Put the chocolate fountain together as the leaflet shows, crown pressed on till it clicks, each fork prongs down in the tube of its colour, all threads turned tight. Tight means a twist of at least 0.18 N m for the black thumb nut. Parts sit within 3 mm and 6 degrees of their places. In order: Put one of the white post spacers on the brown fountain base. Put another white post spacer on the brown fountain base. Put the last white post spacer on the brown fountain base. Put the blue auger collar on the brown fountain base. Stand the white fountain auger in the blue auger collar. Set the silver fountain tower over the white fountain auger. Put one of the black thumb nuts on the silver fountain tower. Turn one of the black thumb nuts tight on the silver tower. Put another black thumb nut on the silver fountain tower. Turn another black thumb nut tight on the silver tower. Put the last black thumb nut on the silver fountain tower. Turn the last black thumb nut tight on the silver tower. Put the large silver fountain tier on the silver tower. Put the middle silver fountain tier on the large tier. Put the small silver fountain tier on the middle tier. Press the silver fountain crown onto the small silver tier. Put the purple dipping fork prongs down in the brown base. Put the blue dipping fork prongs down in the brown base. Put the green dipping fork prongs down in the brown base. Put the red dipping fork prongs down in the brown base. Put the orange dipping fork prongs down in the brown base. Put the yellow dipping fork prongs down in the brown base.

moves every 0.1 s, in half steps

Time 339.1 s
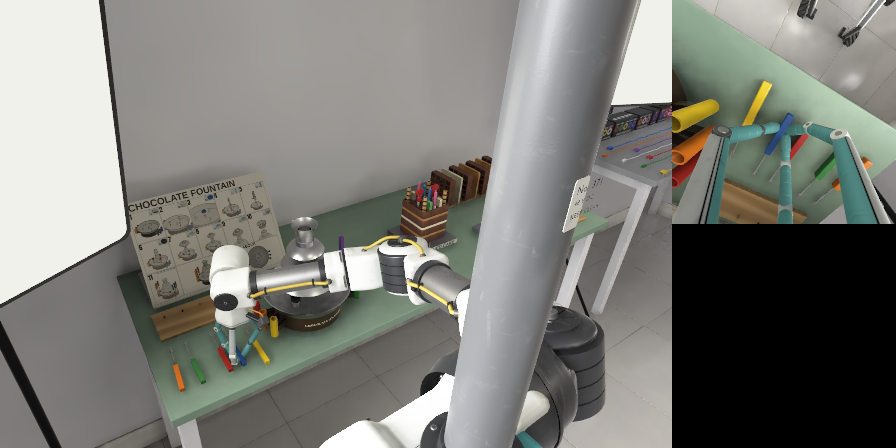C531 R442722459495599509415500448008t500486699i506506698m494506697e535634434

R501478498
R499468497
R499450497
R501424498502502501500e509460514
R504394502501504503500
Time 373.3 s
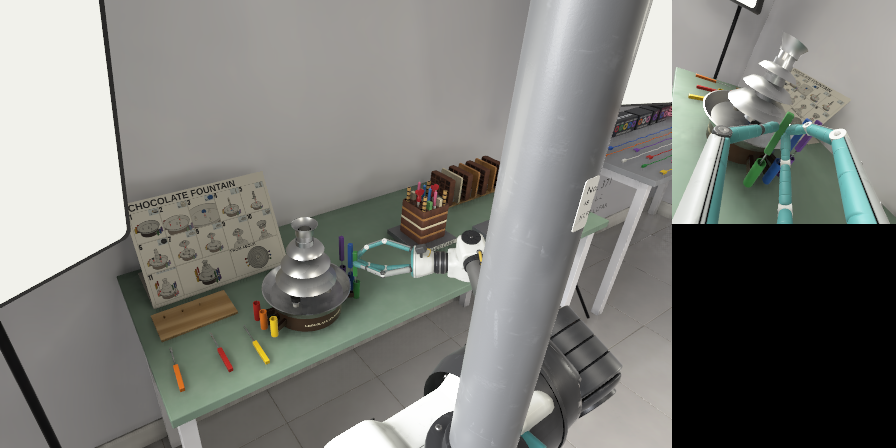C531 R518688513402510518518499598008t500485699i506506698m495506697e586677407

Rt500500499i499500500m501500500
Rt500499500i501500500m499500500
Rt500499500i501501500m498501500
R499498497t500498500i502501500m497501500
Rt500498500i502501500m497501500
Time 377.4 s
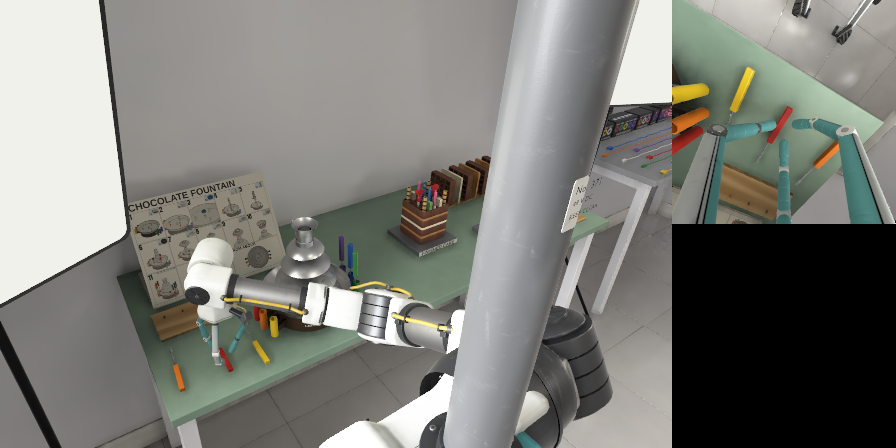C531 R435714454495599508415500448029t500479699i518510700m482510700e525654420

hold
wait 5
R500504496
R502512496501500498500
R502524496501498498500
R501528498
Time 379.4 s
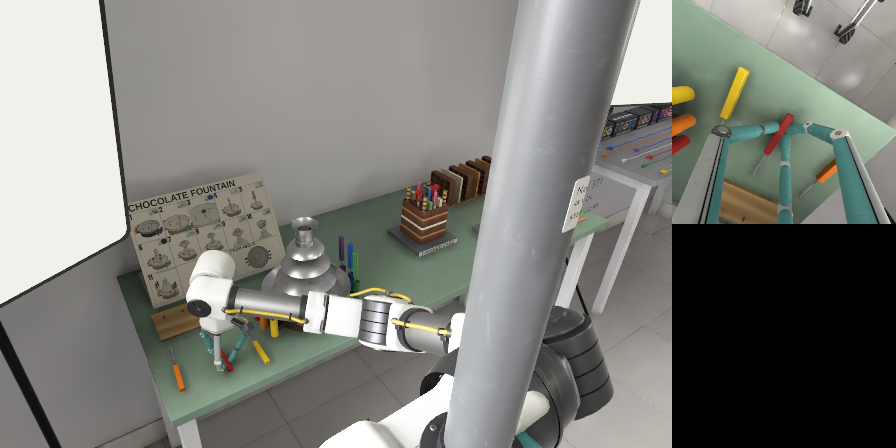C531 R435722454495599509415500447008t500486699i506506697m494506697e525656418

Rt500511497i492493497m508493497
hold
R501494498
R501486498
R501478498
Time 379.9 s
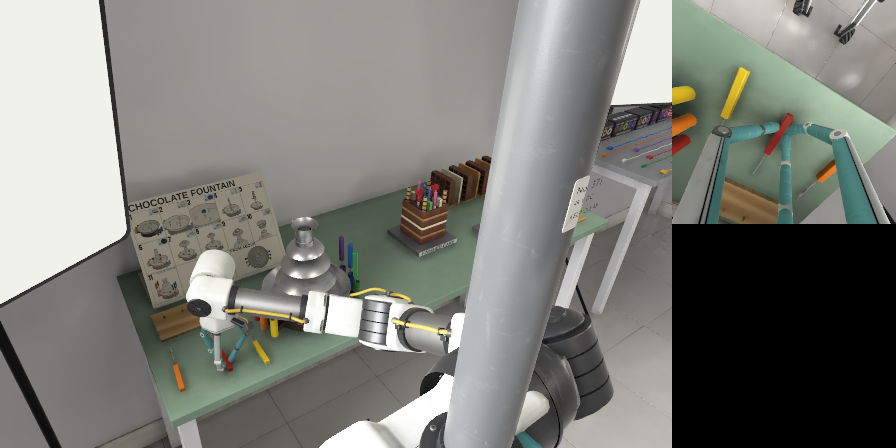C531 R435721454495599509415500447008t500486699i505506698m495506698e526656418

R499468497
R504454502508486498500
R508436511523462494500
R513424518538436489500
R519422524548418483500
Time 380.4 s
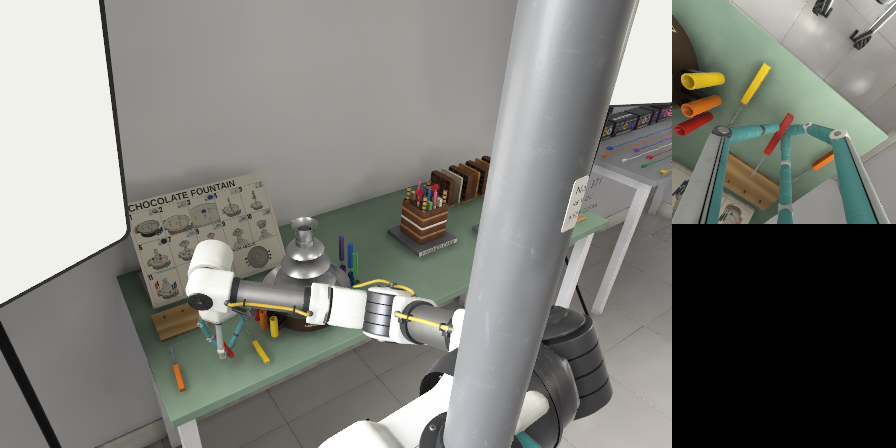C531 R436711457495598519426509433008t500486699i505506698m495506698e528653422

R520424527552410476500
R521430528556410469500
R521434529555412462500
R521438529556416455500
R521440532557420449500
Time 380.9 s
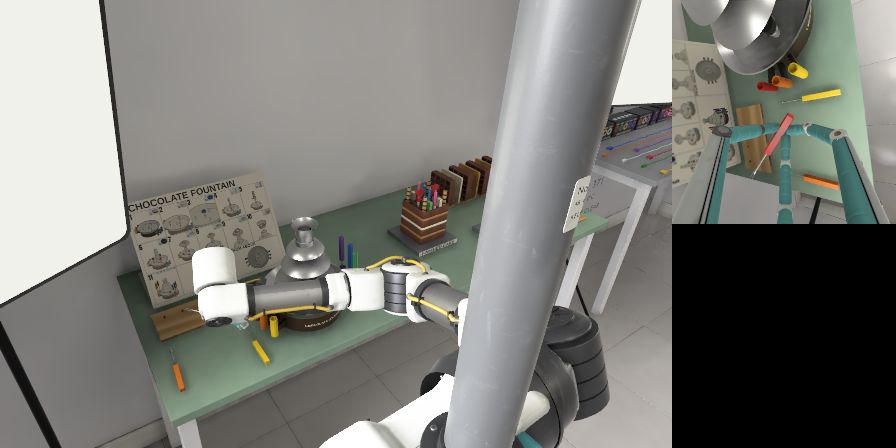C531 R440695466493585553487552415008t500486699i505506698m495506698e536643431

R521442532556424442500
R521444532558430436500
R521446532558434431500
R521448532558440427500
R520450534558446422500
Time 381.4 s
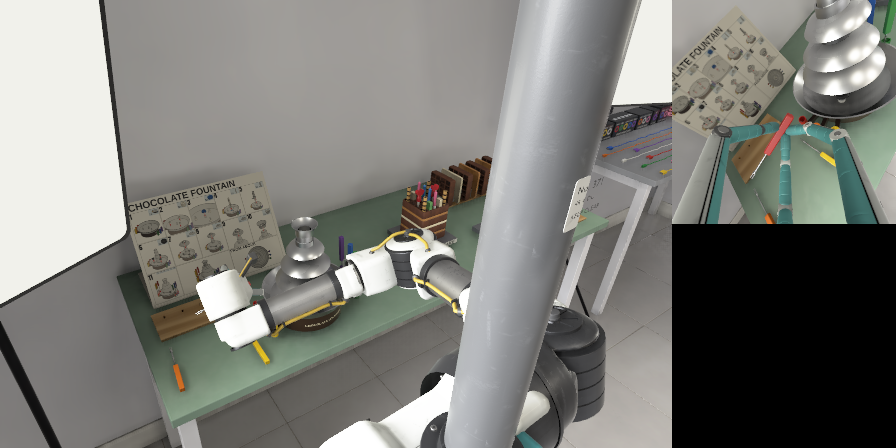C531 R445682475492559580555570454008t500486699i505506698m495506698e539630436

R520452534558454418500e489432512
R519454536557460415500
R519458536557466412500
R519464536555474411500
R518474530549482422500
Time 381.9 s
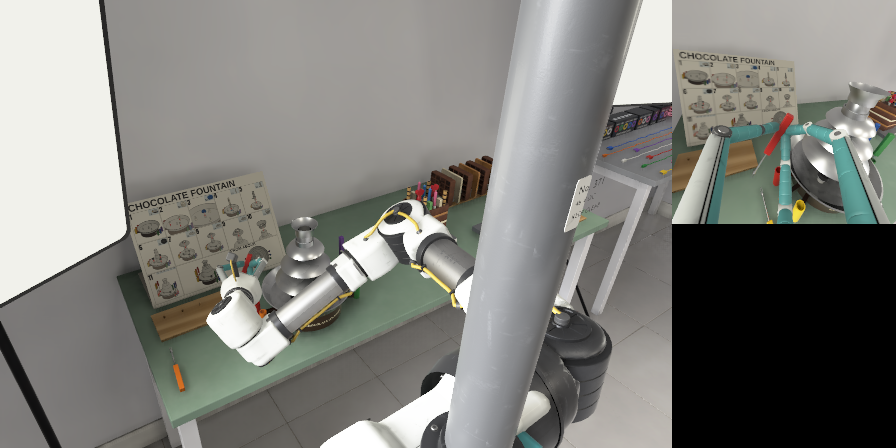C531 R450671484492526596596528500008t500486699i505506698m495506698e536617438

R513488523537488440500
R507498513523494462500
hold
hold
hold
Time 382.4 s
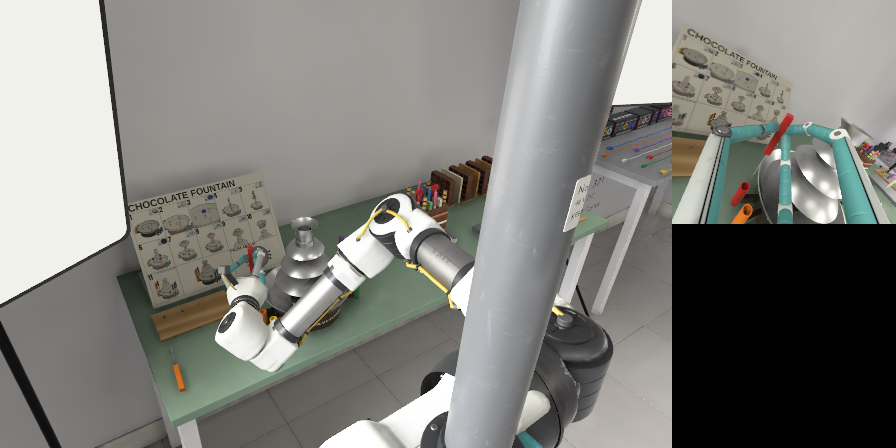C531 R451668488492511599600499508008t500486699i505506698m495506698e532614437

hold
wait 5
R501508498502500501500
R501518498504500502500
R500536496e498538495
R499546497504500502500e504554493
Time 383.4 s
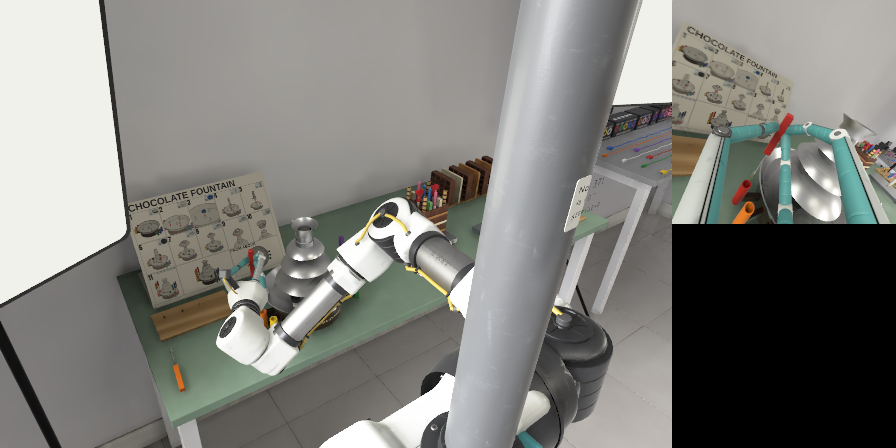C531 R451672488492510599600500508008t500486699i505506698m495506698e532617437

R500554500e505558491
R500556504500498500500e507560490
R499554506e512558491
R499550506498500499500e507550490
R500542504
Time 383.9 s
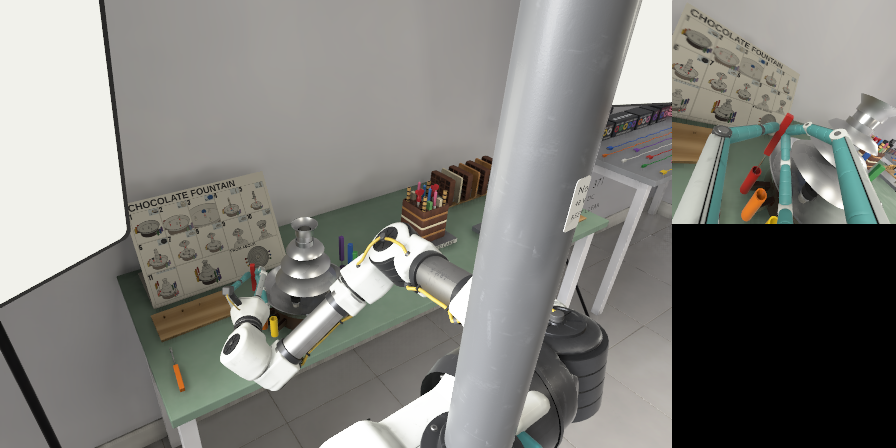C531 R451684489492510599600500508008t500486699i505506698m495506698e533629434

R500530500
R499518497
hold
hold
hold
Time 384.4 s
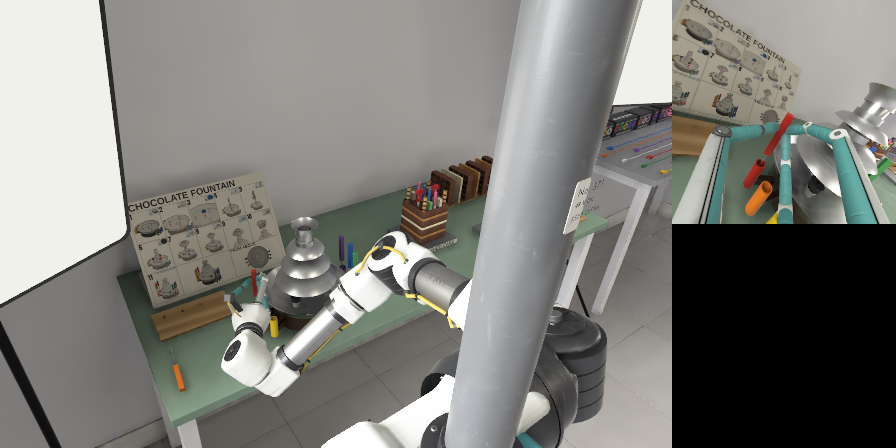C531 R451688490492510599600500508007t500486699i506506698m495506697e532632433

hold
Rt500505499i496496499m503496499
Rt500499500i499500500m500500501
Ri501500500m499501500
Rt500499500i501501500m498501500
Rt500499499i502501499
Rt500498500i502501500m497501500
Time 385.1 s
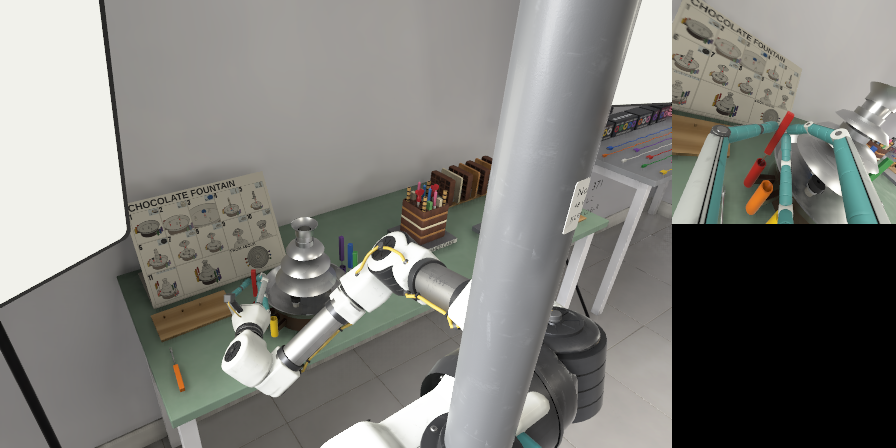C531 R451688490492510599600500508012t500483699i507507698m494508698e532632433

Rt500493500i509504501m490504501
Ri510503501m489504501
Rt500497500i509503501
R499496497m496501500
Rm498500500
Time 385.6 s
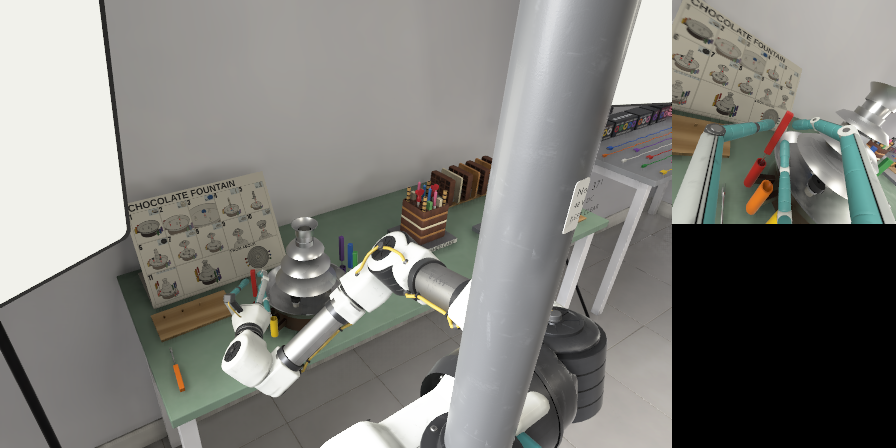C531 R451688490492510599600500508031t500478699i518511699m482512699e532632433

hold
R500496491
R501496478
R502494467
R503494461
R496494452487500502500t500501500i499498500m501499500
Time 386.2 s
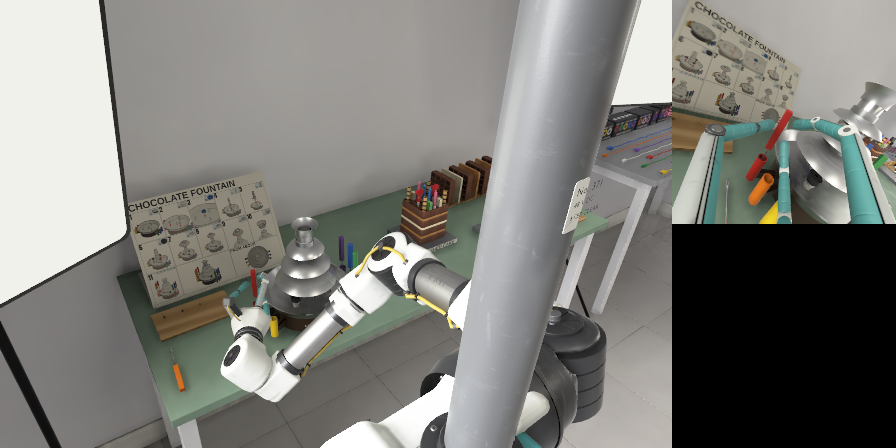C531 R452688486492510599600500508031t500478699i519511699m481511699e532633433

R484496441468500505500t500506498i493495498m507496498
R467496435443504512500t500501500i500499500m500499500
R453502431421510523500t500504499i495497499m505497499
R440506434409518537500t500498502i503502502m497502502
R434512437407530545500t500498501
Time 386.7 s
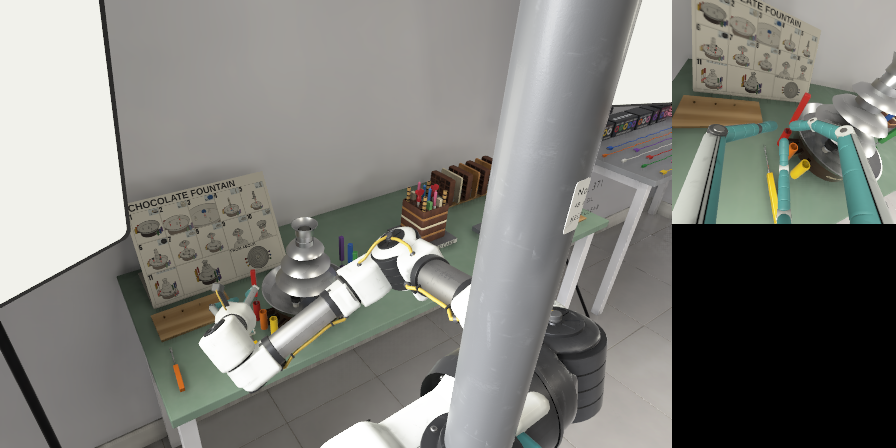C531 R445691472493549587599515500022t500482699i515508698m485509698e534630435

R434514441413544551500
R436516447420556552500t500499500
R440520452428568552500
R443520458437580550500
R447522460446588546500
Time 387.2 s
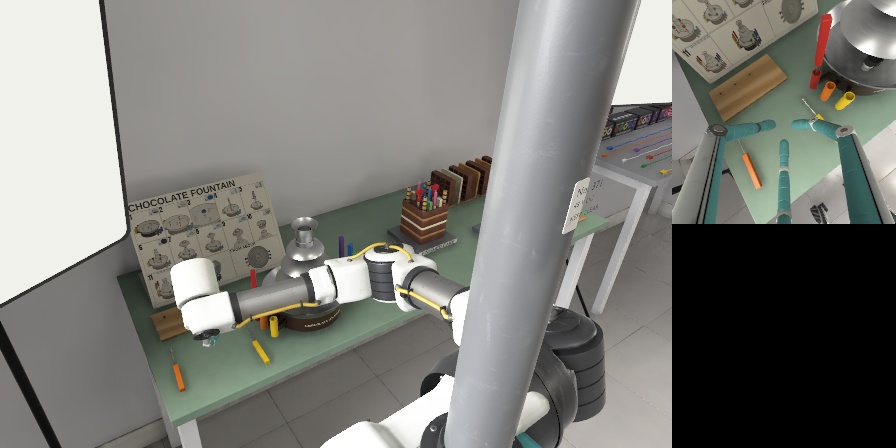C531 R431698459493587548575536445029t500479700i517510700m482511700e527637430

R450522462453594541500
R452524463459598534500
R456524465465602531500
R457524466470604527500
R459522466474606522500
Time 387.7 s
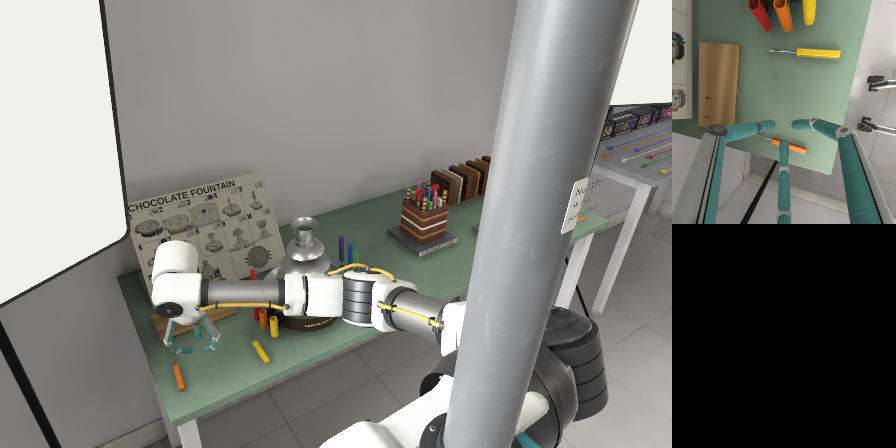C531 R421704450494597523507523403029t500479700i517510700m482511700e515644420

R461524467478608520500
R463524468479610518500e449510452
R464528469482610516500e453508452
R465528472485608515500
R470530475490594510500
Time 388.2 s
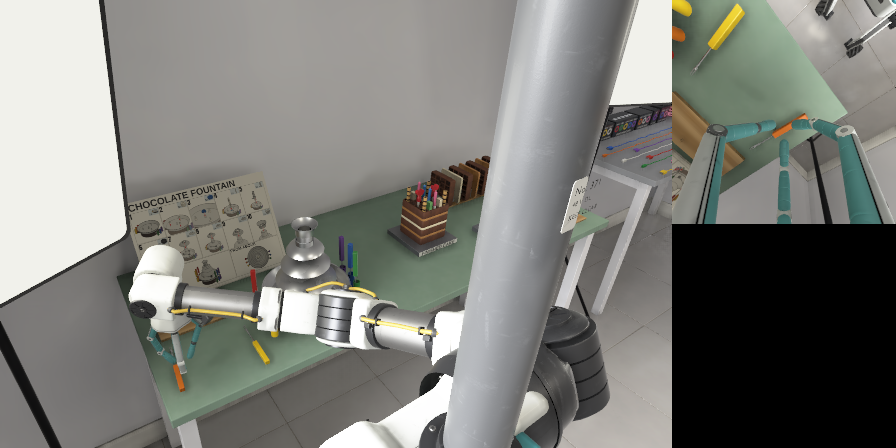C531 R413710443495599512432505427029t500479700i517510700m482511700e504647410

R478528481493572508500
R488520489497546505500
R495510493
hold
hold
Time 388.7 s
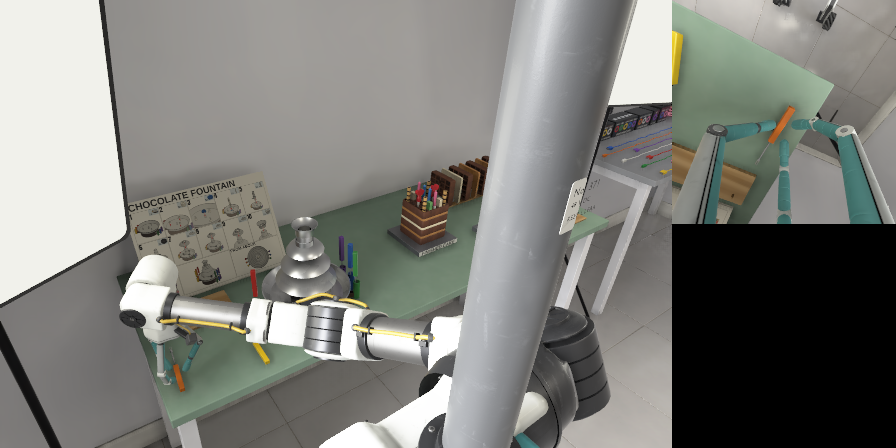C531 R410715441495599510411500455029t500479700i517510700m482511700e501648405

hold
hold
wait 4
R500508496
R501520494498502499500
R502530492
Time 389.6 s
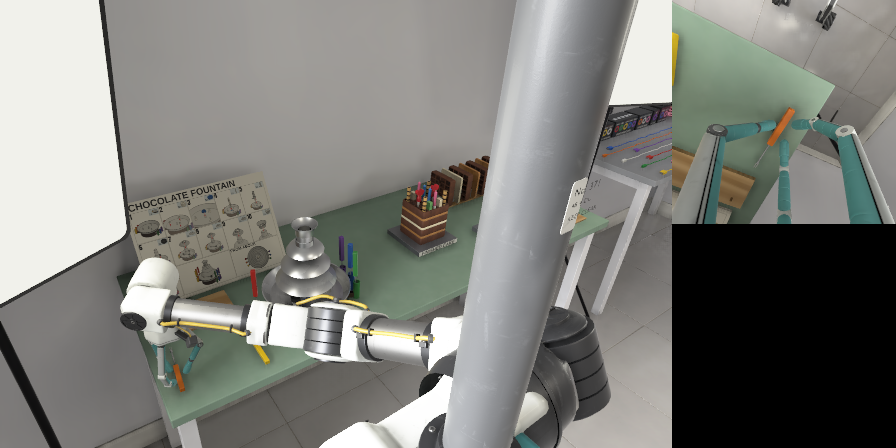C531 R410717440495599509411500455029t500479700i517510700m482511700e501649404

R501532494t500503500i497498500m503498500
R500524496t500505500i495497500m505497500
R499514497t500505500i495497500m505497500
Rt500505500i496498500m504497500
Rt500504499i494497498m505497498
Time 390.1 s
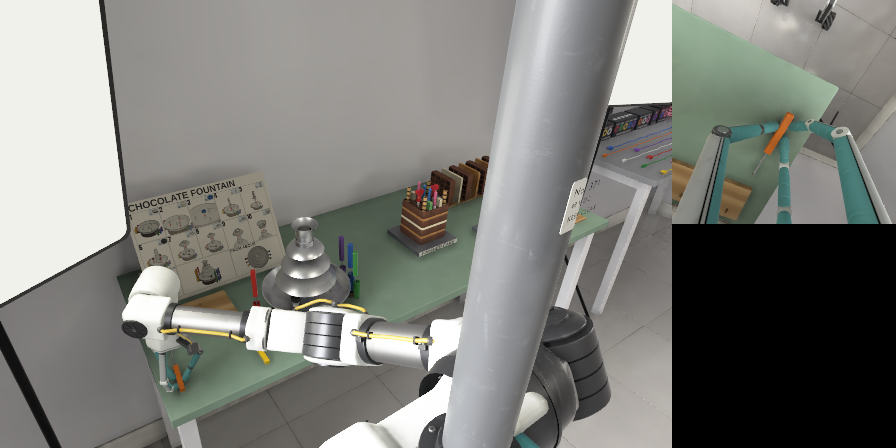C531 R410721440496599509411500455017t500485700i512507700m488507700e500650403

Rt500508497i490494496m510494496
Rt500511496i487491494m513492494
Ri490492496m510492496
Rt500511496i492492496m507492497
Rt500512496
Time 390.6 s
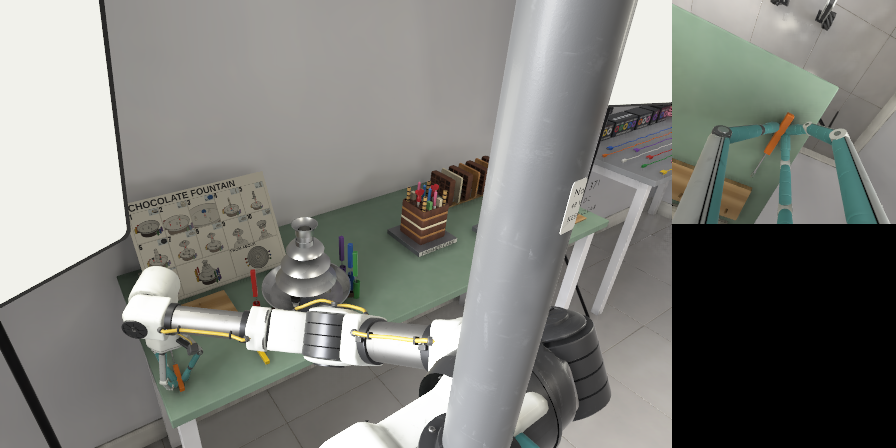C531 R410721440496599509411500455008t500486699i506506698m494506698e500650403

Rt500511496i491492496m508493496
R501494498
R501486498
R501478498
R500468496
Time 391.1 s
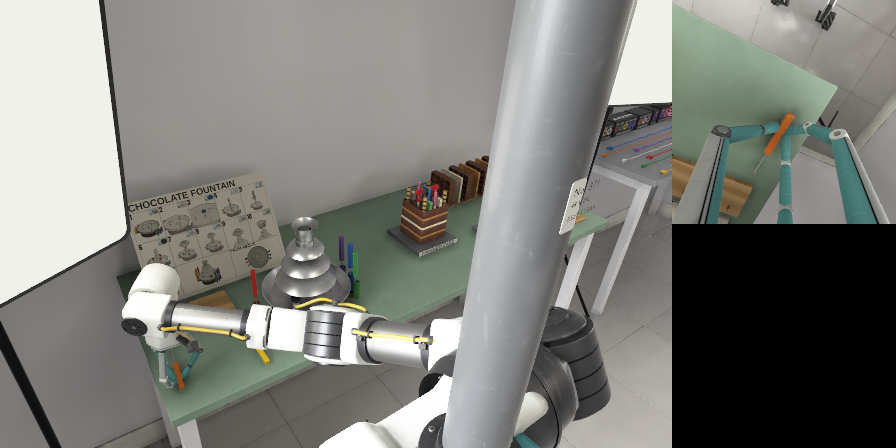C531 R410719440495599509411500455007t500486699i505506698m495506697e501650403

R509456500507486499500
R522442510518464501500
R537432520530440498500
R548430528541420495500
R555432532549410490500
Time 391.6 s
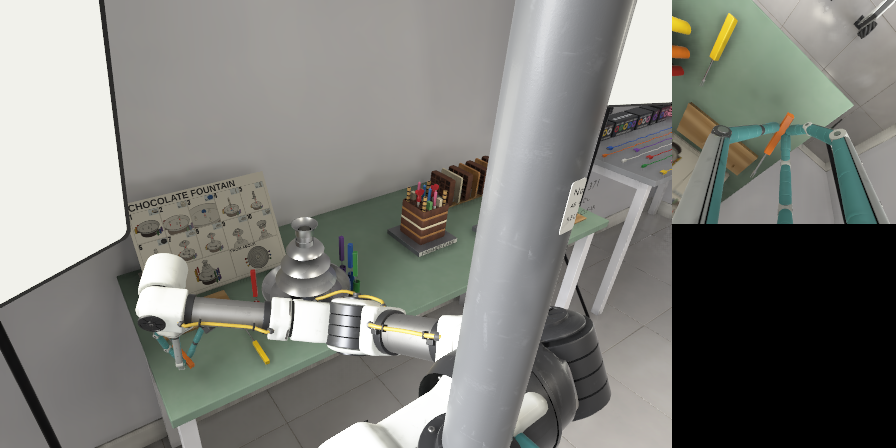C531 R416706445490596525433512427007t500486699i505506698m495506697e511652412

R557436533552406483500e594486574
R559438534556408476500e588470573
R557440533557410470500
R557446533558414463500
R556446535560418460500
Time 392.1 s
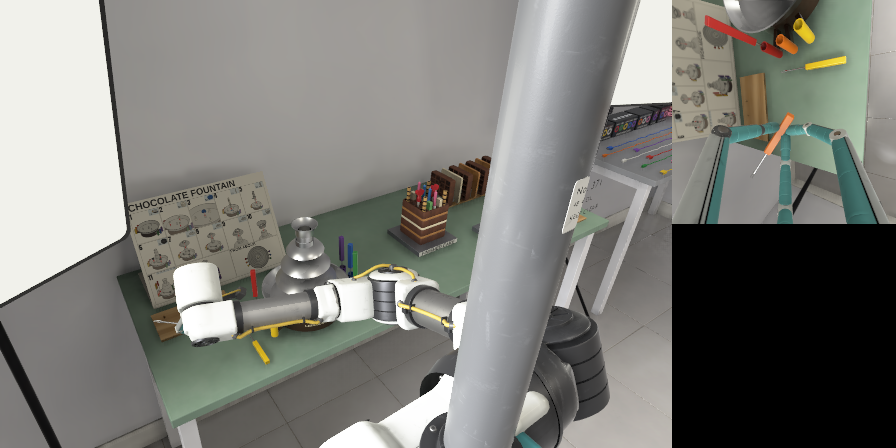C531 R428693455481582554497555416007t500486699i505506698m495506697e530646427

R556448535563422455500
R556450535565426451500
R555452537566432445500
R557452538568436441500
R555454537568442437500
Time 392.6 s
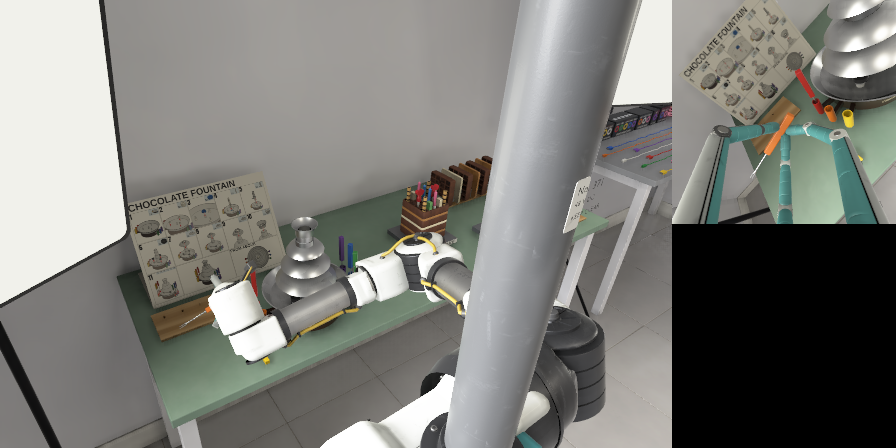C531 R440681465473558577558574465007t500486699i505506698m495506697e544634437

R557456538570448433500
R554458538572454430500
R553460540573460428500
R553464540572466425500
R553470540572474425500
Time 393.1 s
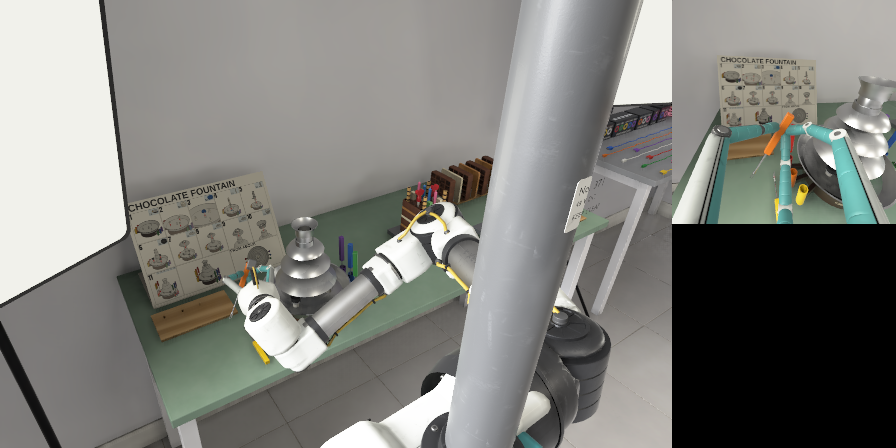C531 R451671475468528591591535521007t500486699i505506698m495506697e552620441

R545478534562480436500e519474506
R534490525547488451500e517496502
R522498514531494469500
hold
hold
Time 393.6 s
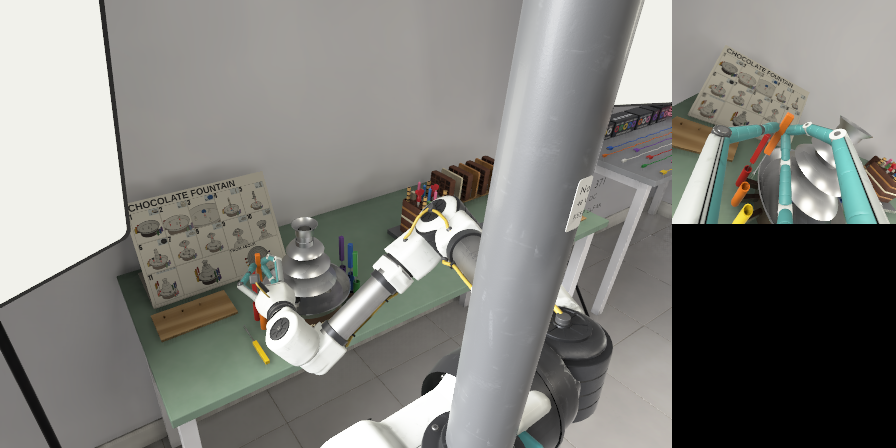C531 R457668480467511594594500533007t500486699i505506698m495506697e555618442

R499498497
hold
R499498497500500500500
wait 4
R499506497502500501500
R499518497504500502500
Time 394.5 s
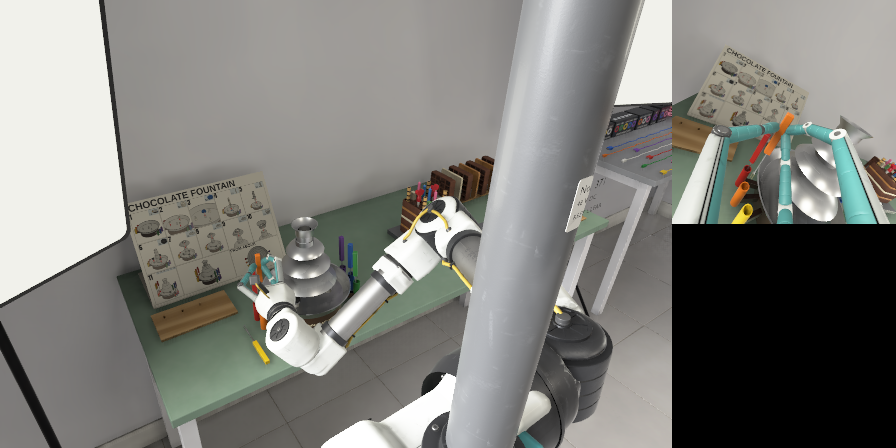C531 R457669480467510594594500533007t500486699i505506698m495506697e555618442

R498536495e501538494
R498548495e503556490
R498556499e506556489
R498558504e500544491
R496554507
